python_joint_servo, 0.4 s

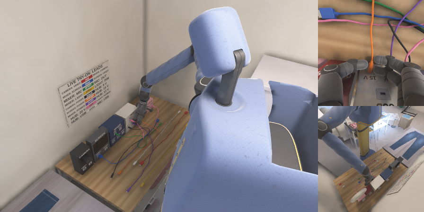R joints 69 80 -110 89 -41 -2 17, 562 -749 38, 14 4 -99, 15 99 6, 14, tips 0 -19 159, 15 16 159, -15 18 160. Torso joints 913. Base. Camera 96 514 1234, 19 -76 -61, -96 -28 4
arm.servo_j([1.197, 1.396, -1.916, 1.548, -0.709, -0.039, 0.293])
arm.gripper.move(0.014)
arm.move_thumb(0.000, -0.019, 0.159)
arm.move_index(0.015, 0.016, 0.159)
arm.move_middle(-0.015, 0.018, 0.160)
torso.move(0.913)
base.move(0.000, 0.000, 0.000)

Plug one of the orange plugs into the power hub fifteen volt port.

arm.servo_j([1.212, 1.485, -1.901, 1.679, -0.760, -0.073, 0.142])
arm.gripper.move(0.025)
arm.move_thumb(0.000, -0.024, 0.159)
arm.move_index(0.015, 0.024, 0.160)
arm.move_middle(-0.015, 0.023, 0.160)
